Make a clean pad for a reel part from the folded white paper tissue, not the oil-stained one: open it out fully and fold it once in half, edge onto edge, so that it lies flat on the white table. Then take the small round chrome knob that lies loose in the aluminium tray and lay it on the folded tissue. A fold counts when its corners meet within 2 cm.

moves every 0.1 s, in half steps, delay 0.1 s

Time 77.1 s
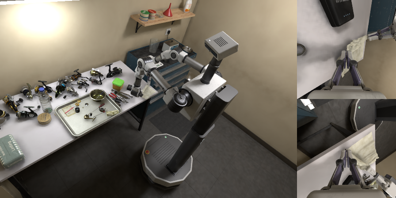C544 R558790601509592462538462416002e597683587 L539791559530566569544427551001e530676516

R503498499
L503498499
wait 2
L501494498501500498513
L501486496501500498515
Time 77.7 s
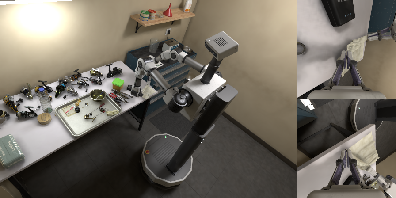C544 R558790601509592462538462416002e597684587 L539791559530566568544427552001e530676516

L495474485
L489464474500502500518
L483462478495510502500
L481466493488518504519
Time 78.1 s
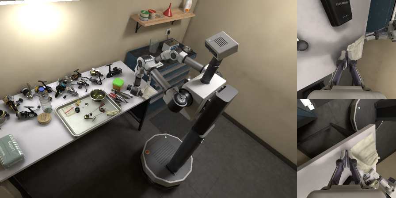C544 R558790601509592462538462416002e597684587 L537785556531566568544426552009e528670513

L483472506481526503500
L482474512480528503503
L482476514481528505500
L479476515481530505503
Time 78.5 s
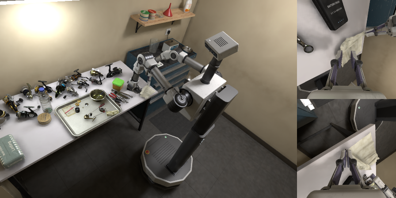C544 R558790601509592462538462416002e597684587 L533780557540574554554434551025e529663512

L482476514481530505500
L482478512481526503500
L489486506486518503500
hold
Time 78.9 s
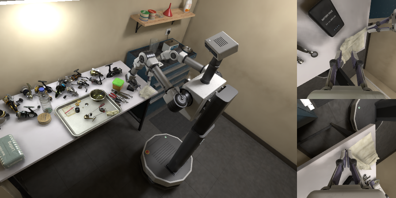C544 R558790601509592462538462416002e597684587 L530776560546581537565441548028e531662513

hold
L503498497
hold
hold
L503504503501512503500
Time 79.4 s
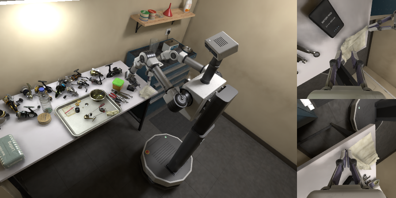C544 R558790601509592462538462416002e597684587 L529776560546582533567443548028e531662513

L503510508500526504500
L503512510500534504500
L503512510500534504497
L503512510502534507497
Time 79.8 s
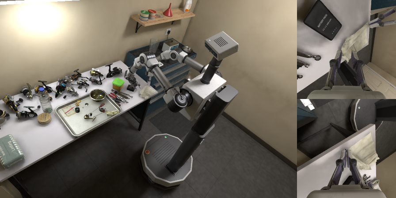C544 R558790601509592462538462416002e597684587 L529777562549583527574444538028e532665515

L505514510502532507500
L503512510502532507500
L503512510500534506500
L503512510500534506500
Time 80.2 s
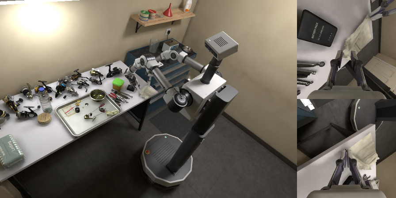C544 R558790601509592462538462416002e597684587 L529780564550585516583447519025e533671518

L503512508500532504500
L502508505501520503500
hold
hold
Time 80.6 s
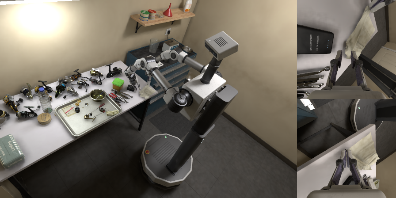C544 R558790601509592462538462416002e597684587 L529783566550587505587450501025e535677520

hold
L504498500509512504496
L508500501517524507492
L510500502520532508500
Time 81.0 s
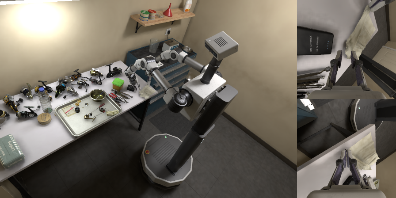C544 R558790601509592462538462416002e597684587 L530783566549587505587451498022e535677520

L509500504520532508497
L509498504520532508500
L509500504521532506496
L510500502521532506500
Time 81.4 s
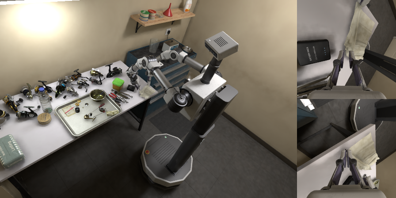C544 R558790601509592462538462416002e597684587 L531783567546589507586458472014e537675521

L510502502520532508500
L512500503520532508500
L511500504520532508497
L512502507520532508500
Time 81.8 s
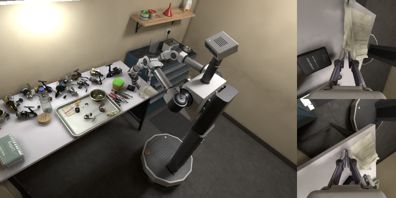C544 R558790601509592462538462416002e597684587 L533784568543590510578469445007e540673522

L514508508520530508500
L519512512522530509500
L523516513522530509495
L525518514522530509500
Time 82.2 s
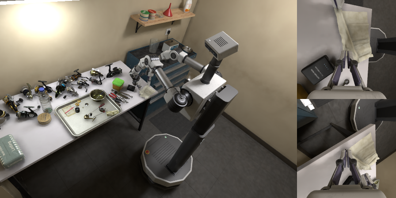C544 R558790601509592462538462416002e597684587 L536786571540590515565483426001e542673524

L521518512520528508500
L513524505512520507500
L502526494502508507500
L491520484494502509500
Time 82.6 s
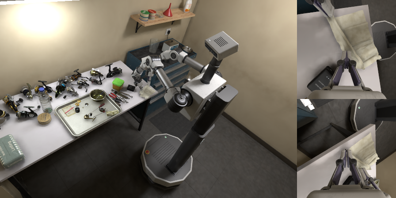C544 R558790601509592462538462416002e597684587 L539790573538591518553494415000e544676525

L482506476490500513500
L478500470490500515500
L478498468490502515500
L478500468490502515500
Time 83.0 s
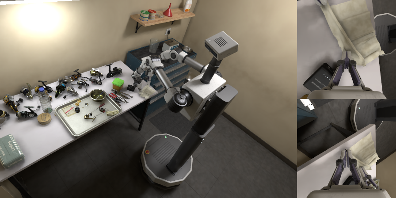C544 R558790601509592462538462416002e597684587 L536792569532594513553494415000e544675525

L478498470490502515500
L478498470492500516500
L478498468492500514500
L480500469492502514500
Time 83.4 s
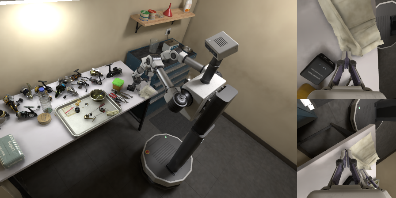C544 R558790601509592462538462416002e597684587 L532793563522597506553494415000e545673525

L479496470491502512510
L485480479494498504500
L491462490498494493512
L496462499496484488500
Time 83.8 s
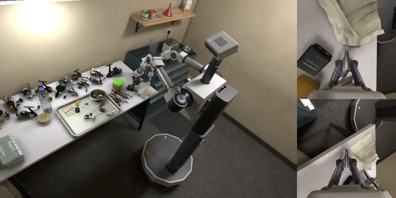C544 R558790601509592462538462416002e597684587 L528792558515599502553493415009e544670524

L501474503492474486503
L501484503492468488500
L500488504491466490500
L500486504491466490500
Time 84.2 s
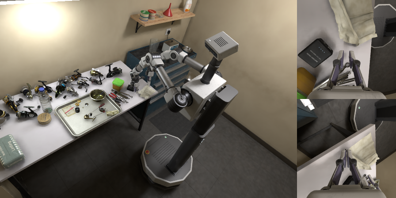C544 R558790601509592462538462416002e597684587 L527786559523597501564485425015e542668522

L502486505490466487505
L502486505490466487500
L500486506492466488500
L500486506492466488500
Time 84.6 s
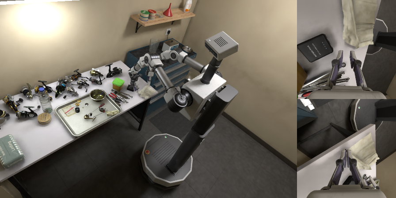C544 R558790601509592462538462416002e597684587 L527783560530595501579475443020e540668521

L500486506492466488505
L502488505492466488500
L500488504492468488500
L501492503494480493500
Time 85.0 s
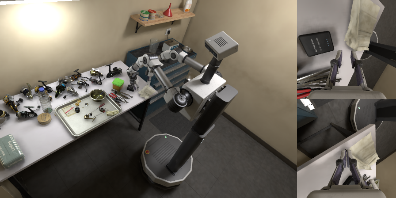C544 R558790601509592462538462416002e597684587 L527781562538593503587466465025e537669520

hold
L503496499
hold
hold
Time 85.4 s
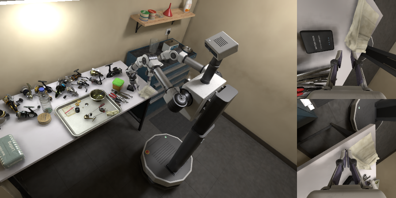C544 R558790601509592462538462416002e597684587 L527780562540592504589462474025e536670519

L511508504510494508500
L521516512519488516500
L526518515524486522500
L526516515523486524497
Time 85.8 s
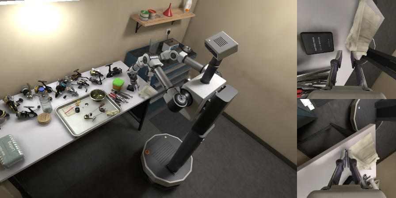C544 R558790601509592462538462416002e597684587 L528782563535593511592468475025e539667520

L525516514524484522497
L523516513524484522500
L523518511524486522500
L519516507518488520500
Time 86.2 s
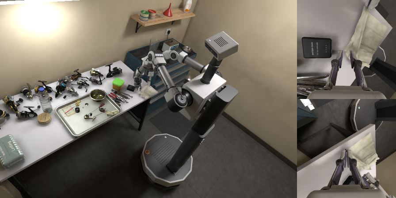C544 R558790601509592462538462416002e597684587 L533785567518594529597487482022e547664524

L511518504510492513500
L504522500
L501518496
hold
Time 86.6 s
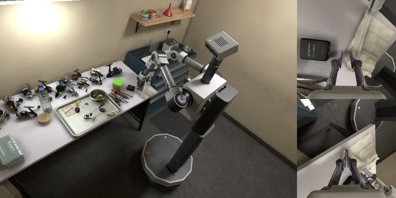C544 R558790601509592462538462416002e597684587 L536790568508593537599497486022e551667526

L501498498
hold
hold
hold
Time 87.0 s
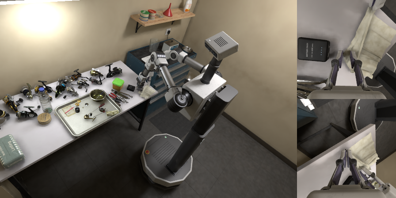C544 R558790601509592462538462416002e597684587 L535791568508593537599497486022e551667526

L501504498
L501510498
L501510496
L501506496
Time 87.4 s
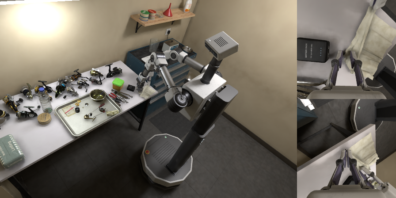C544 R558790601509592462538462416002e597684587 L535792568508593537599497486022e551668527

L503502497
hold
L501500496500500500493
hold
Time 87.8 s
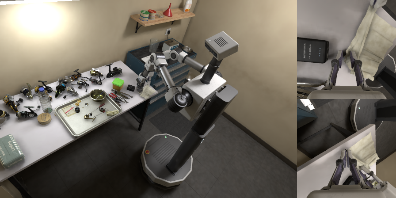C544 R558790601509592462538462416002e597684587 L535793568508593537599497486017e551669527

hold
hold
L503498497502500501492
hold
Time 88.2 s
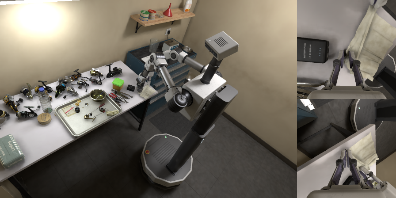C544 R558790601509592462538462416002e597684587 L535793568508593537599497486012e550669527

L501500496500500500500
L501500496
hold
hold
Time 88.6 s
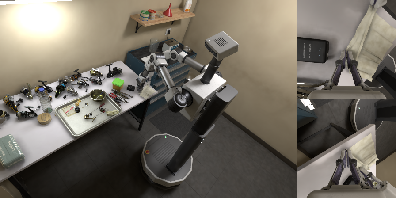C544 R558790601509592462538462416002e597684587 L535793568508592537599497486004e550669527

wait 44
L501498496500500500495
hold
hold
hold
hold
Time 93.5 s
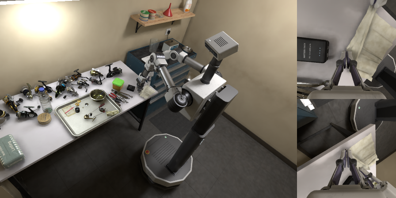C544 R558790601509592462538462416002e597684587 L535793568508593537599497486001e550669527

hold
L501496498
L501492498
L498488499
L494486498
L492486499
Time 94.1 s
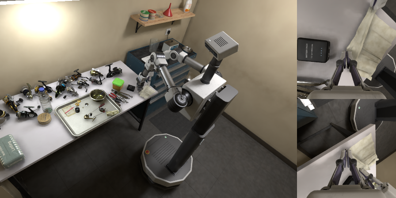C544 R558790601509592462538462416002e597684587 L535791569508593537599497486001e551668526

hold
hold
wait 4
L504498495
hold
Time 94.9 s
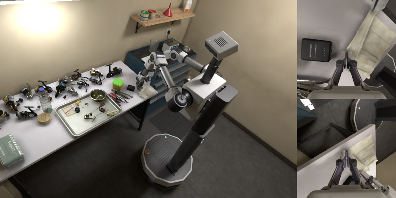C544 R558790601509592462538462416002e597684587 L534790569508593537599497486001e550667526

hold
hold
hold
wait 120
R501482496501502503500 L500484496503502497500
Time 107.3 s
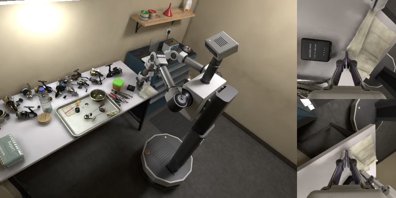C544 R558790601509592462538462416002e597684587 L534790569508593537599497486001e550666526

R500468496504504506500 L497468497504506495500
R500456494506506507500 L495458496503508493500
R501458492508506507500 L497460492504506491500
R500458494508504507500 L496460494504506491500
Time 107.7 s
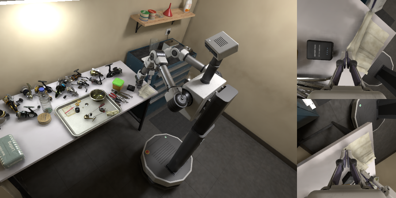C544 R558783601504594465537467413002e598674586 L533783568514591539598493482001e548661524

R500458496508502507500 L496460494504508491500
R500458496508502507500 L495460496502508490500
R500460494506502507500 L498460495502508490500
R500466494506502507500 L498466495501506492500
